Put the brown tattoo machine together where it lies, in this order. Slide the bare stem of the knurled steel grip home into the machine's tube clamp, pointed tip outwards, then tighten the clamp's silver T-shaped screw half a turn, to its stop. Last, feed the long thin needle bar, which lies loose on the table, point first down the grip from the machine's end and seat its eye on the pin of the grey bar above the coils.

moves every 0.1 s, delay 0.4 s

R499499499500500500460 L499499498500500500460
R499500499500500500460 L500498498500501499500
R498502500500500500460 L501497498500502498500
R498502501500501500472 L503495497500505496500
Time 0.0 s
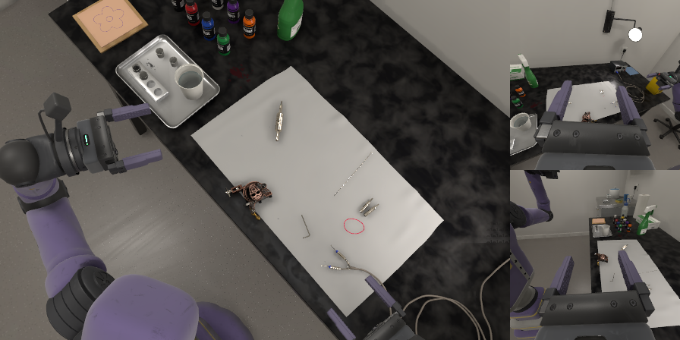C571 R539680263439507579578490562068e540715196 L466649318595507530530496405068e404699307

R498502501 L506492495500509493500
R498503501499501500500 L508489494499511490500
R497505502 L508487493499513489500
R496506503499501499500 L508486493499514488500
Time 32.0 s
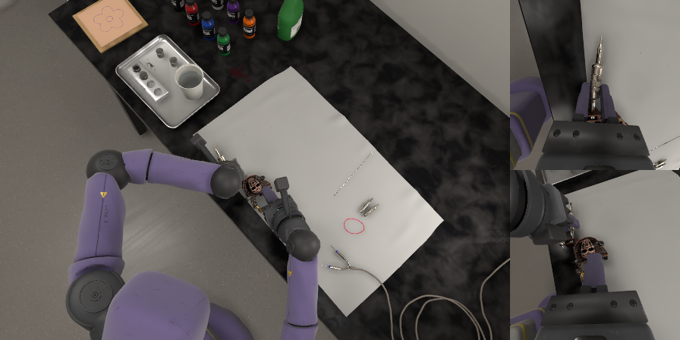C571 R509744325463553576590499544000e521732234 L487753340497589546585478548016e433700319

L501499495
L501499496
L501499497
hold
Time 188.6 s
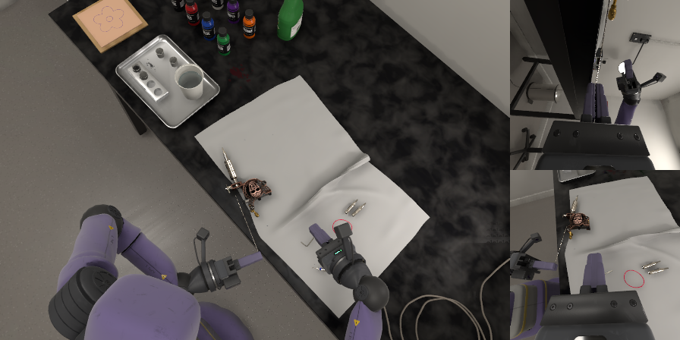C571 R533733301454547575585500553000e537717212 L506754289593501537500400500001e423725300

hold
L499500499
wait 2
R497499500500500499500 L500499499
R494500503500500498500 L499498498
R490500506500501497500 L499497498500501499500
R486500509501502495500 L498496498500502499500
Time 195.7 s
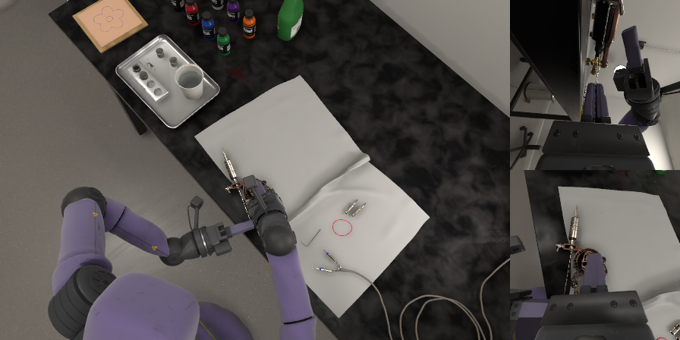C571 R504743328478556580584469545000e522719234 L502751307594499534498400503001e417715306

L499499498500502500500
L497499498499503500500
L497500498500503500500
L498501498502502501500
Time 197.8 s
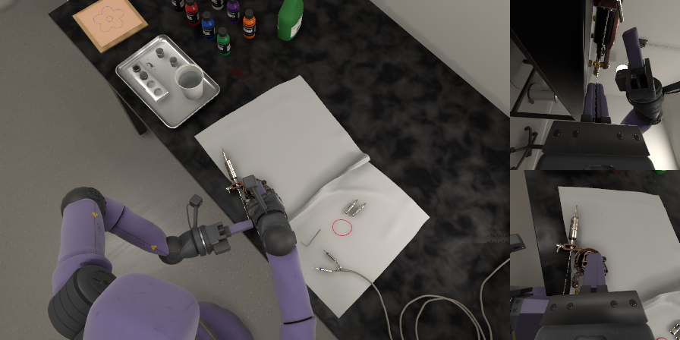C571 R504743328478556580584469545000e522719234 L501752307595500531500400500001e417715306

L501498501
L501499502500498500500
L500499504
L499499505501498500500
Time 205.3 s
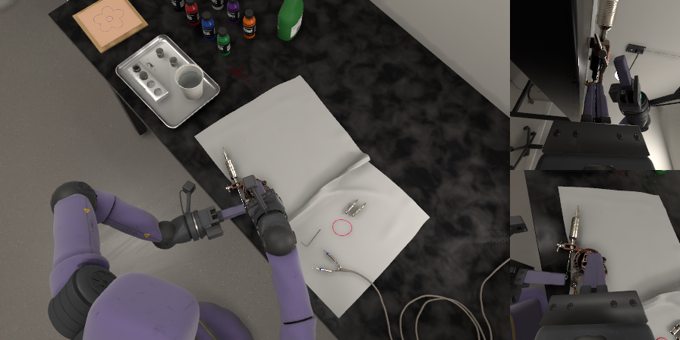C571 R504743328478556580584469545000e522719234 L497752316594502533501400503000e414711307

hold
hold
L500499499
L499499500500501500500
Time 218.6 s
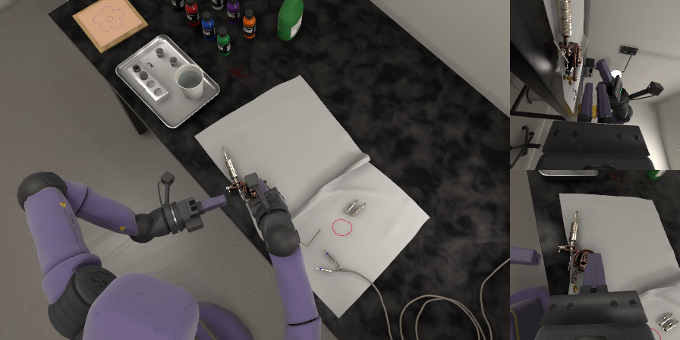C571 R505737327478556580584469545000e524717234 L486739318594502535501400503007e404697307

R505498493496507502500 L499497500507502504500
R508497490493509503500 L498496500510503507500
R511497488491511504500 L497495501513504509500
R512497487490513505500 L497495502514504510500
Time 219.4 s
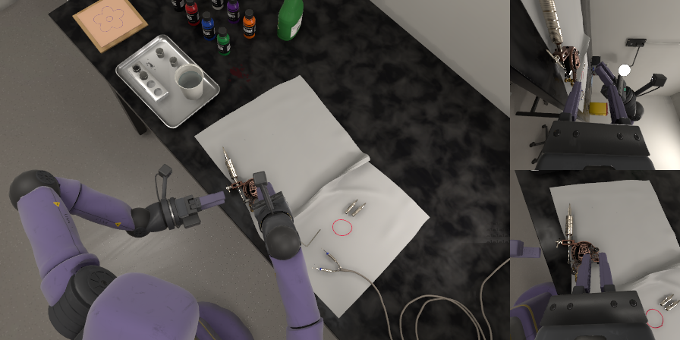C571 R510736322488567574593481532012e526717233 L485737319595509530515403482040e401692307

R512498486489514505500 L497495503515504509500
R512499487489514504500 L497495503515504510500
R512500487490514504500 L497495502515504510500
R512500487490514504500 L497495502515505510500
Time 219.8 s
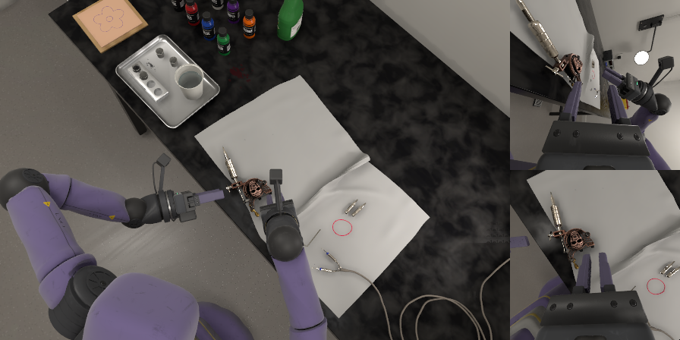C571 R515735316498578563599492513012e527715233 L484735321595517526527413458040e399688306

R512501487490514504500 L497495503515505510500
R512503487491515504500 L496495503515504510500
R513503487491515504500 L497495502515504510500
R513503487491515503500 L497495502514504510500
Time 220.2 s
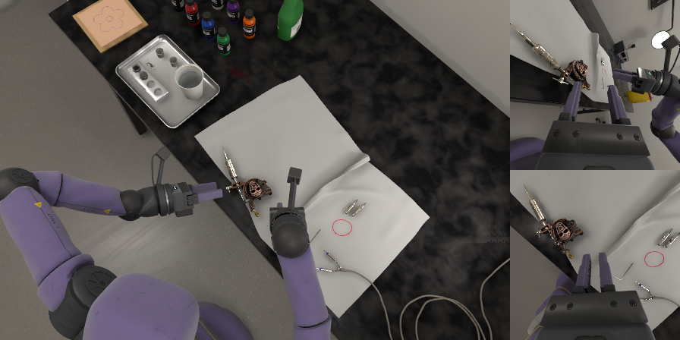C571 R520736311504586551600499495012e528712234 L483734322594524524534428440040e397684304

R512505488491515503500 L497495503514505510500
R512505488491515503500 L497495503515505510500
R512505488491515503500e501490505 L496495503515504510500
R512505488491515503500 L496495502515504510500
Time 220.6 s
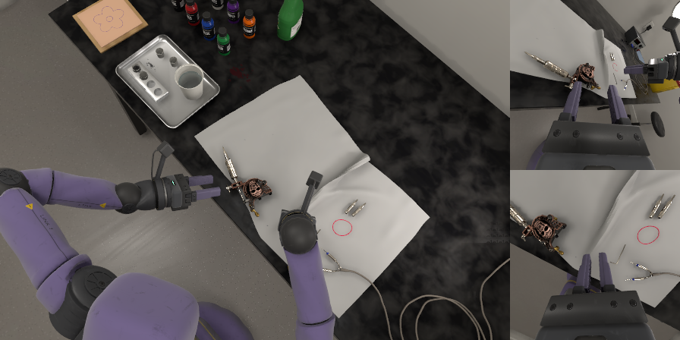C571 R526737306508593537596503472012e528710236 L481732324591533525539450423040e395680303

R511505489492514503500 L497495502514504509500
R509506491494512502500e501492504 L497496502512504508500
R506511493496508501500 L498496502510503506500
R504514494497505501500 L498497501508502505500
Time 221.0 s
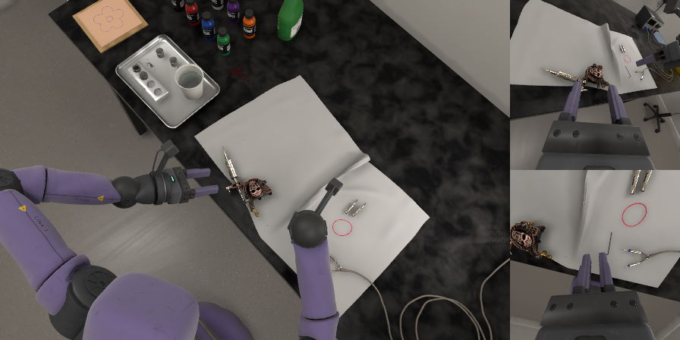C571 R532740301510598519585502447012e528707237 L479730326586542527539478411040e395676302

R502512496 L498498500505502503500
R500508498 L498498500504501502500
R499504498
hold
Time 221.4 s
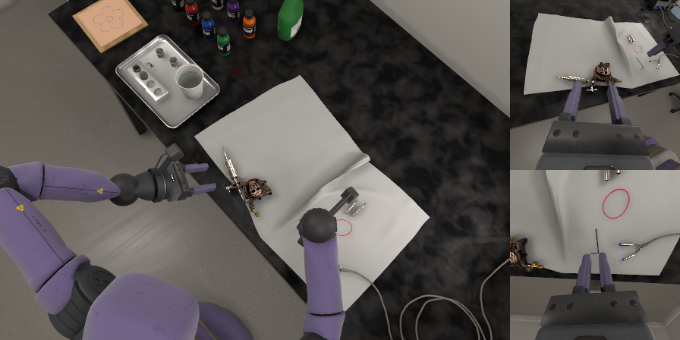C571 R536745298509599510577500436012e528707237 L479728328583547530536496407040e396672302

hold
R500504498497500503500
R500509498494499505500
R500511498494499505500
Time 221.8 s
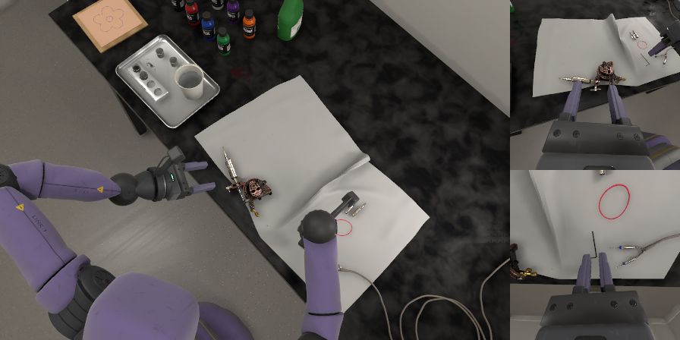C571 R536748298509599510577500436012e528707237 L478728328583547531535500406040e396671302

R500511498495499504500
R499509497497499503500
R499506497498500501500
R499503497
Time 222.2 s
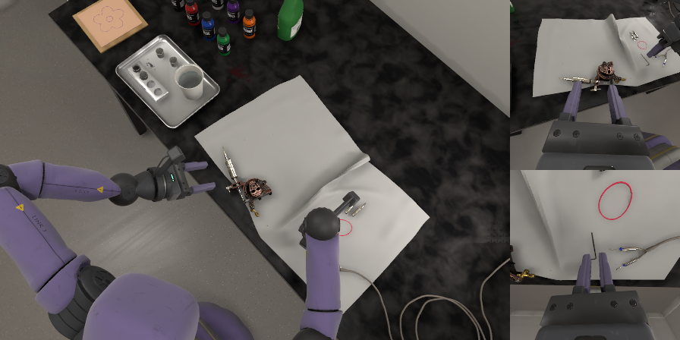C571 R536751298504600504577500436012e525705241 L478728328583547531535500406040e396671302

R499502498
hold
R499500497
hold
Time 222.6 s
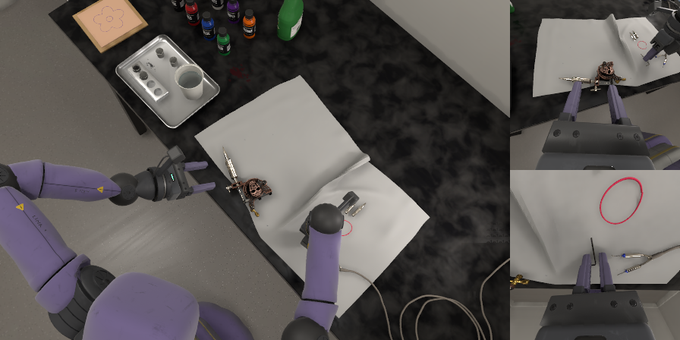C571 R536755298500600499577499437012e523704243 L478728328583547531535500406040e396671302

hold
hold
hold
hold
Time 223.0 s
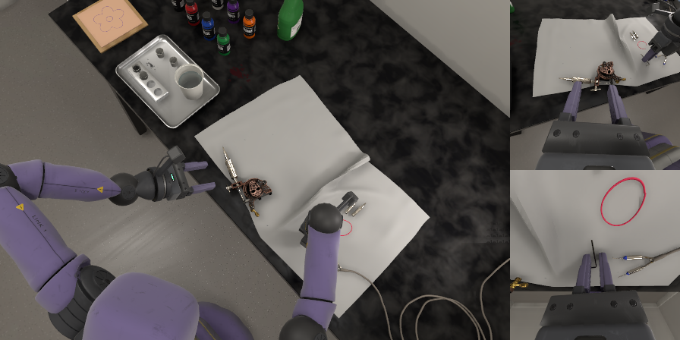C571 R536756298501600499577499437012e522704244 L478728328583547531535500406040e396671302

R499499496
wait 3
R499499497500500501494
hold
hold
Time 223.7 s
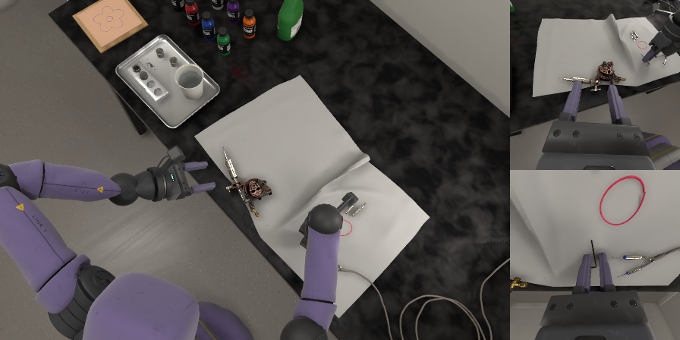C571 R536756298501600499577499437012e523705243 L478728328583547531535500406040e396671302

hold
hold
hold
hold
hold
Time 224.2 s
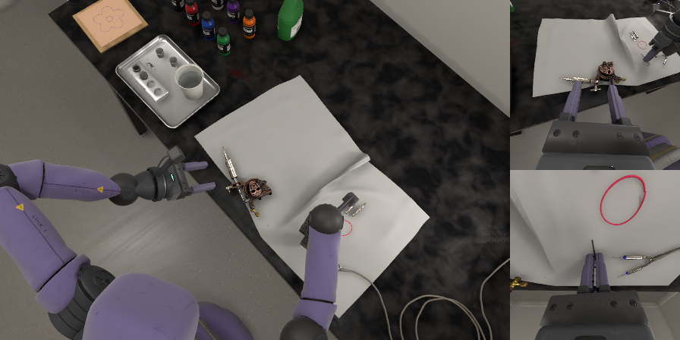C571 R536756298500600499577500437002e523704243 L478728328583547531535500406040e396671302

hold
hold
hold
hold
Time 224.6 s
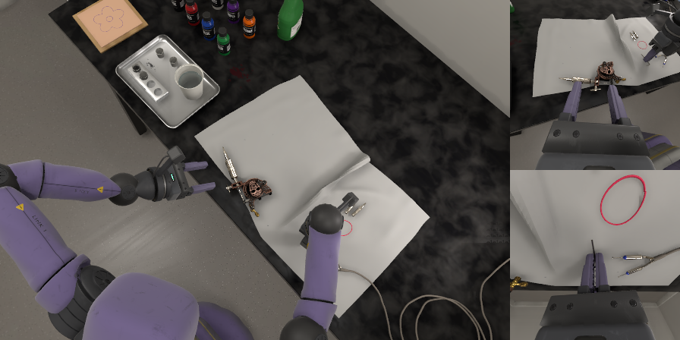C571 R536756298500600499577500437002e523704243 L478728328583547531535500406040e396671302

hold
hold
hold
hold
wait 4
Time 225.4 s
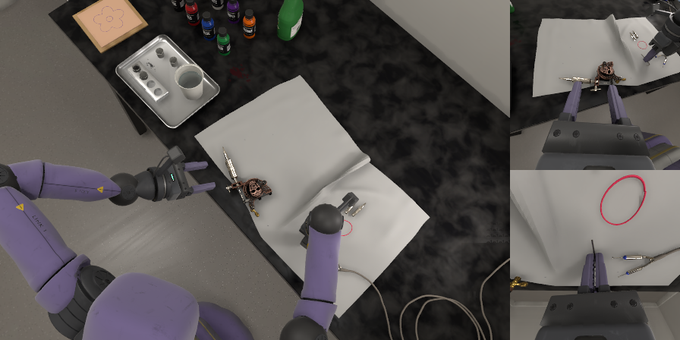C571 R536756298500600499577500437002e523704243 L478728328583547531535500406040e396671302

hold
hold
hold
hold
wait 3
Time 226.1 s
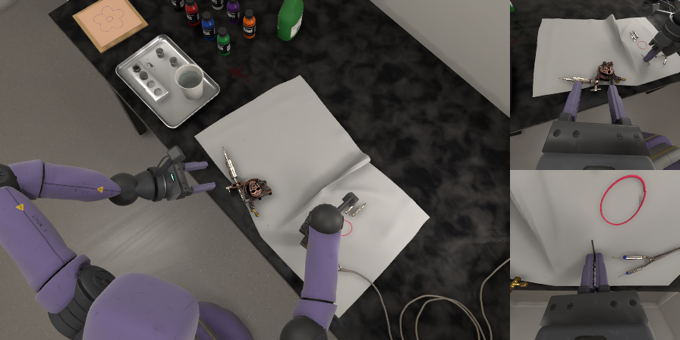C571 R536756298500600499577500437002e523704243 L478728328583547531535500406040e396671302

hold
hold
hold
hold
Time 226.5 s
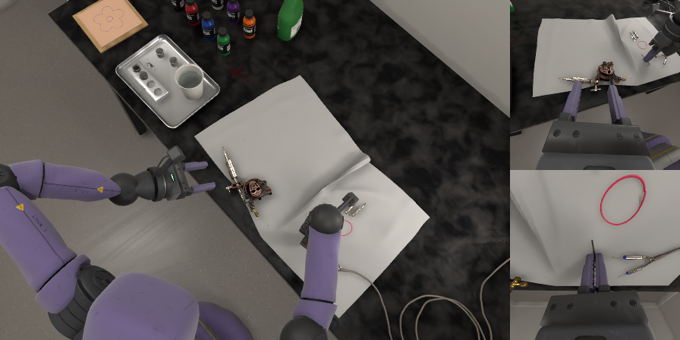C571 R536756298500600499577500437002e523704243 L478728328583547531535500406040e396671302

hold
hold
hold
hold
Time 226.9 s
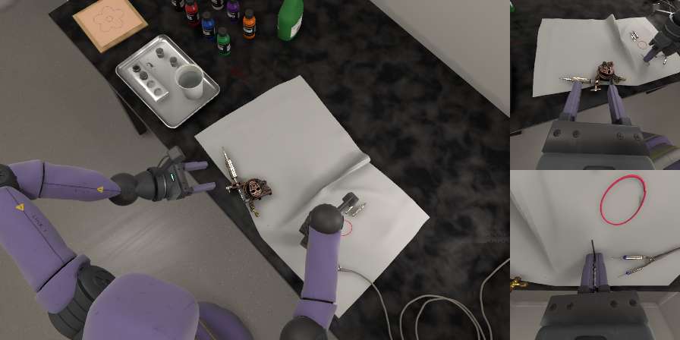C571 R536756298500600499577500437002e523704243 L478728328583547531535500406040e396671302

hold
hold
hold
hold
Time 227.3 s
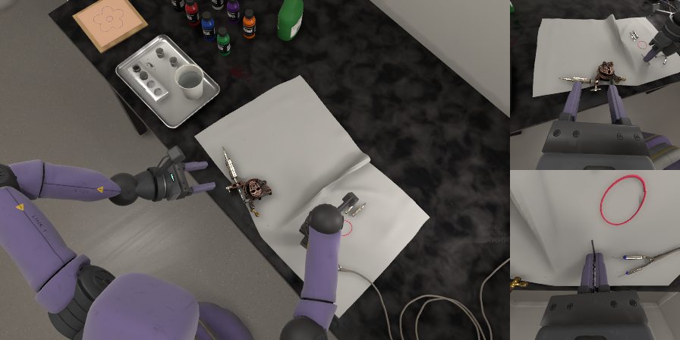C571 R536756298500600499577500437002e523704243 L478728328583547531535500406040e396671302

hold
hold
hold
hold
hold
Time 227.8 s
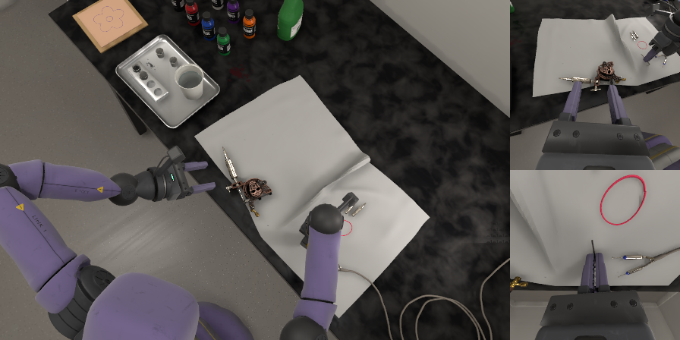C571 R536756298500600499577500437002e523704243 L478728328583547531535500406040e396671302

hold
hold
hold
hold
hold
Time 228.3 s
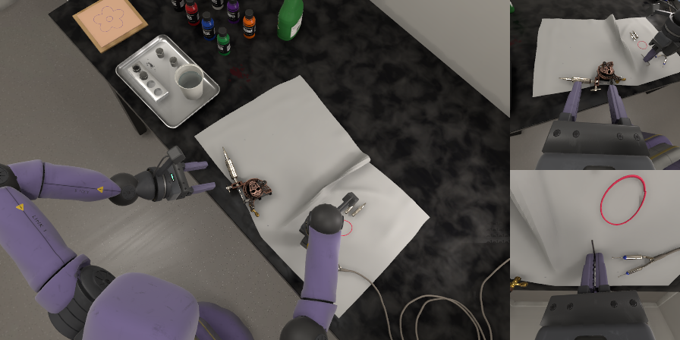C571 R536756298500600499577500437002e523704243 L478728328583547531535500406040e396671302

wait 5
R499498497
R499497497
R499496497
R499496498
R499496498
R499496497
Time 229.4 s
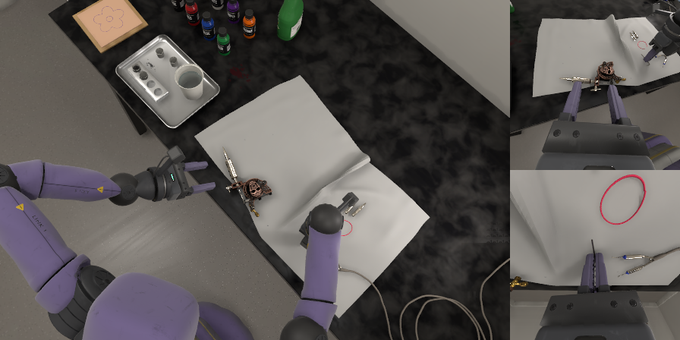C571 R536755298500600499577500437002e523704243 L478728328583547531535500406040e396671302

hold
hold
hold
R499499498501500500506
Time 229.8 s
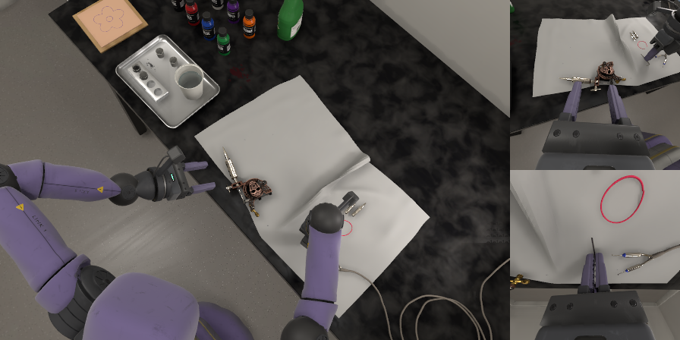C571 R536754298500600499577500437002e523704243 L478728328583547531535500406040e396671302

R499500498
R499501497
R499502497
hold
R499501497
hold
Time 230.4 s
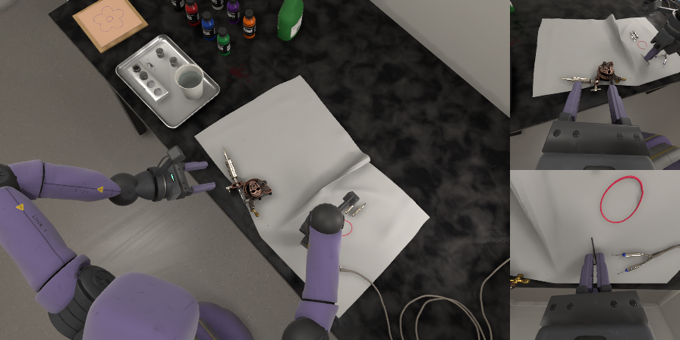C571 R536754298500600500577500437006e523705243 L478728328583547531535500406040e396671302

R500500497500499500500
R499500498500496500500
R499499498500492500500
R499499497500488500500
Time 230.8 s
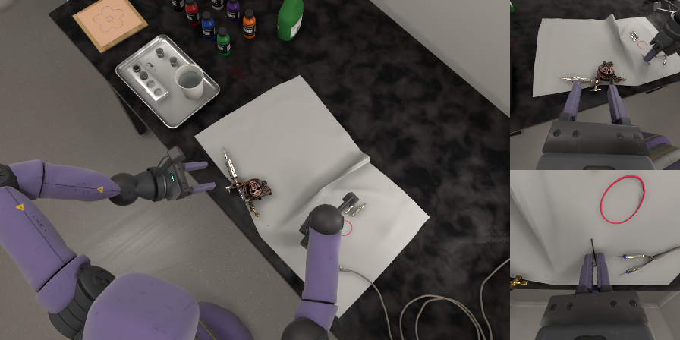C571 R536755298500600500577500437006e523705243 L478728328583547531535500406040e396671302

R499499497500484500497
R499499497500482500500
R499499497500482500500
R500499497500483500505
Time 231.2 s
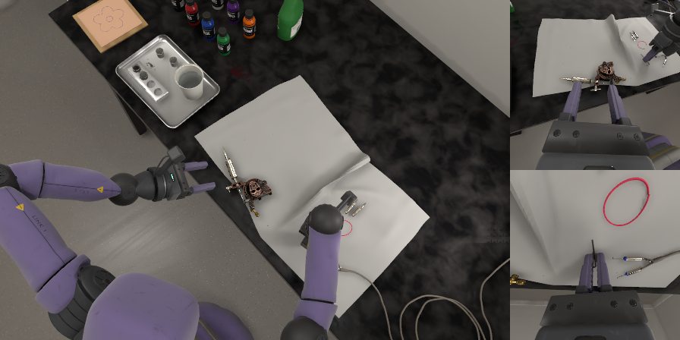C571 R536756298500600500583500444006e523704243 L478728328583547531535500406040e396671302

R500499497501485500506
R499499497501487500500
R499499497500490500500
hold
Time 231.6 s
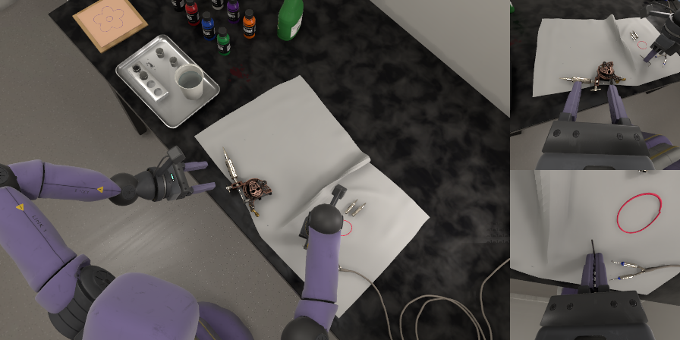C571 R536756298500600499596500471001e523704243 L478728328583547531535500406040e396671302

R499499498500499500500
hold
hold
hold
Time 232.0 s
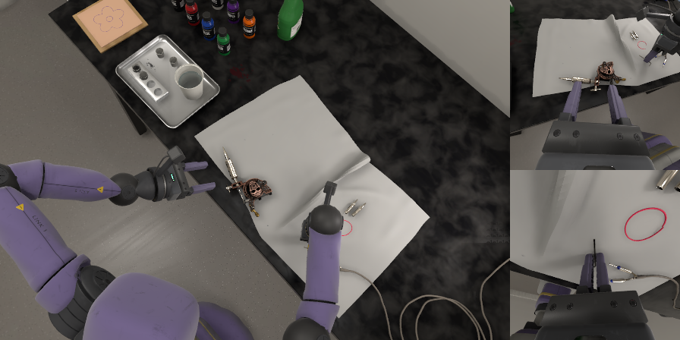C571 R536756298500600500599500485004e524704243 L478728328583547531535500406040e396671302

R498499497500496500500
R498499498500492500500
R498499498500487500500
R498499499500484500500
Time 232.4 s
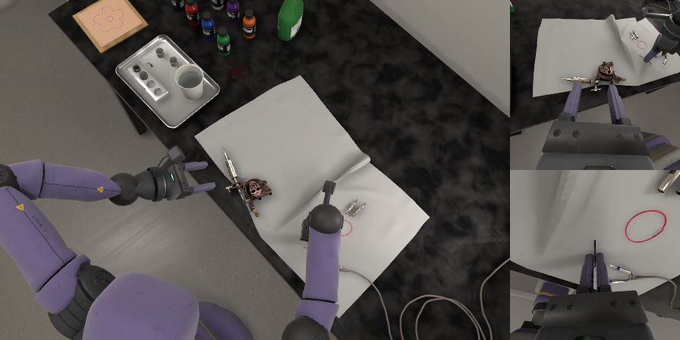C571 R536756298500600499599500486004e523704243 L478728328583547531535500406040e396671302

R498498499501483500500
R497498499501482500500
R498499499500482500500
R498499499500483500500
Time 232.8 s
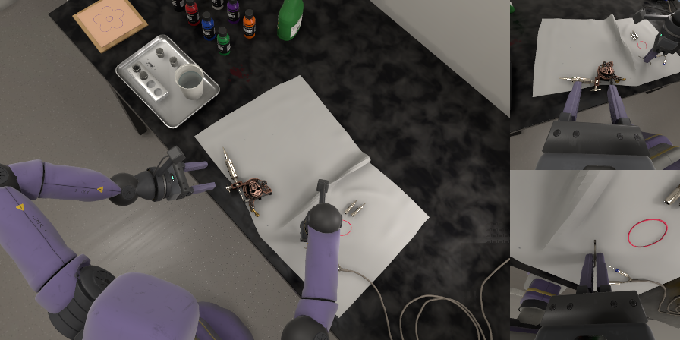C571 R535756299500600499600500508004e523703244 L478728328583547531535500406040e396671302

R497499498500485501500
R498499498500487501500
R499499498500494500500
R499498497500501500500
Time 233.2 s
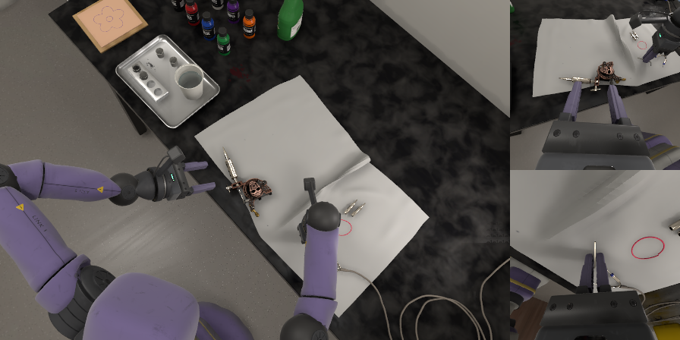C571 R535756300501600500595500531004e522702244 L478728328583547531535500406040e396671302

R499497497500506500500
R499495497500508500500
R499492497
R499488496501502500500
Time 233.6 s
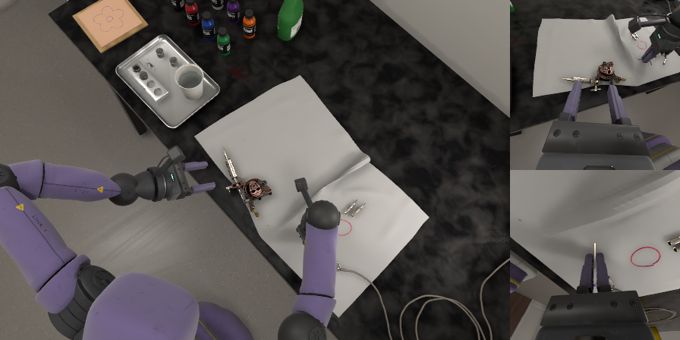C571 R535755300500600499592501540004e522702245 L478728328583547531535500406040e396671302

R499483497505503501500
R499481497508504503500
R499487497506502502500
hold
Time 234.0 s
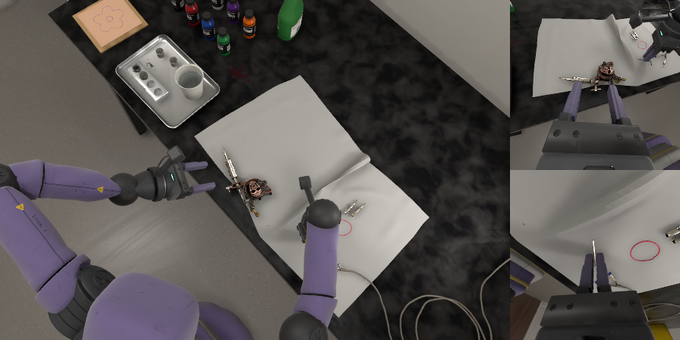C571 R534752300500600500594500534004e523701244 L478728328583547531535500406040e396671302

R499499498 L499499499
hold
hold
R500496496502501501540
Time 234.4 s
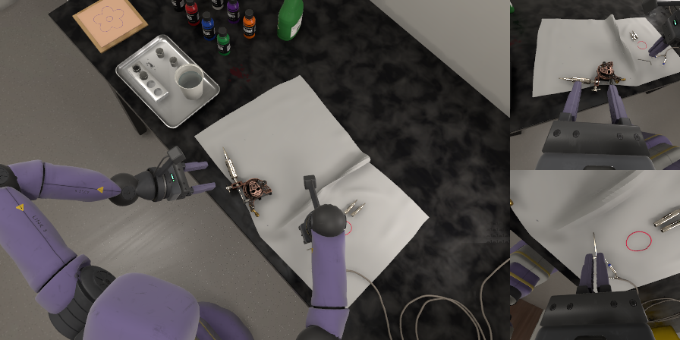C571 R534747300498600508595500531004e528702240 L478728328583547531535500406040e396671302

R500492493504502501540e505506493
R501487489506503501540
R501481485508505502540
R502476481511506503530
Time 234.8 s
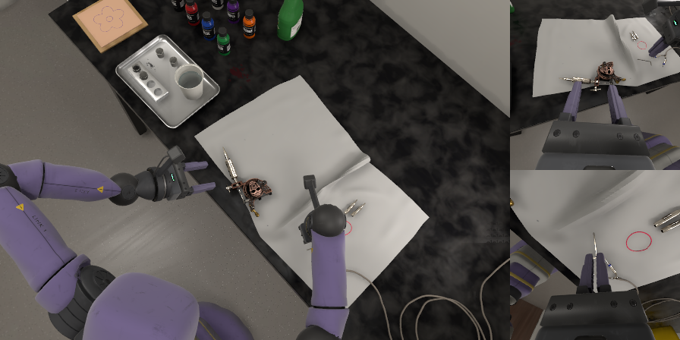C571 R534747299497600509595500530004e529702239 L478728328583547531535500406040e396671302

R503473479512507503500
R503474480511507503500
R502477483510505503500
R501481487508504502500
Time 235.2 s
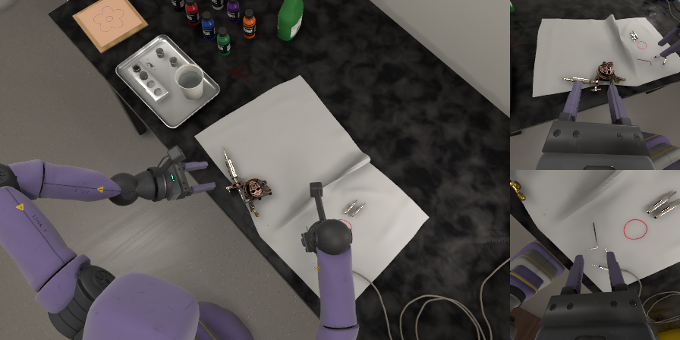C571 R535739294496597522597499523044e536707228 L479728328583547531535500406040e396671302

R501486489506504502500
R501491492504503502500
R500494495502501501500
R500497497501500500500
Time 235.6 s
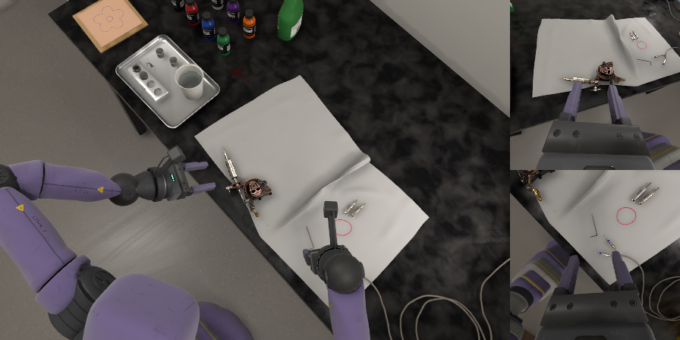C571 R536728286495592539599499514050e541708218 L479728328583547531535500406040e396671302

R500498498
hold
hold
hold
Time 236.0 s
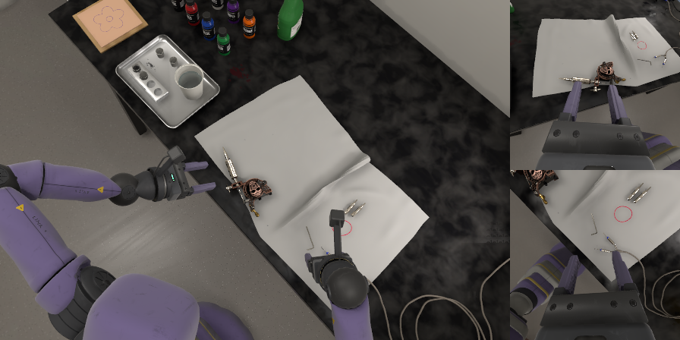C571 R537726285495591541599500512050e542708215 L479728328583547531535500406040e396671302

hold
hold
R500500500
hold
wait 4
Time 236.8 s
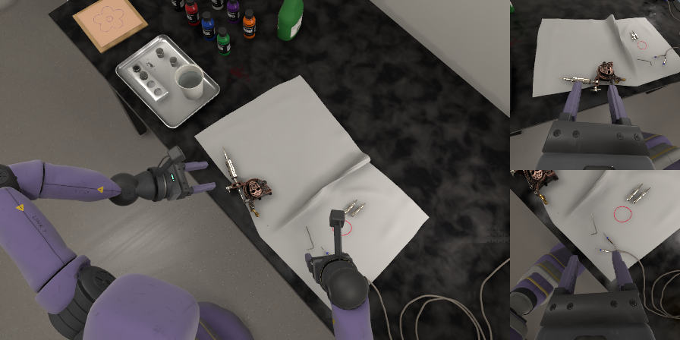C571 R537726285495591541599500512050e542708215 L479728328583547531535500406040e396671302

hold
hold
hold
hold
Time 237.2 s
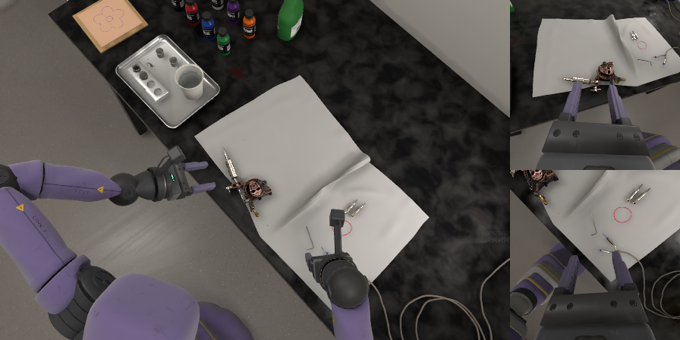C571 R537726285495591541599500512050e542708215 L479728328583547531535500406040e396671302

hold
hold
hold
hold
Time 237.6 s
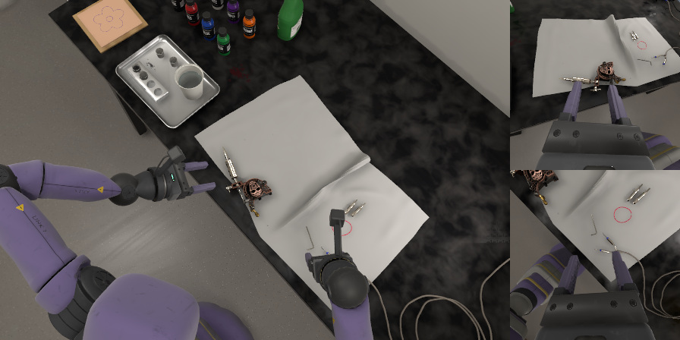C571 R537726285495591541599500512050e542708215 L479728328583547531535500406040e396671302

done
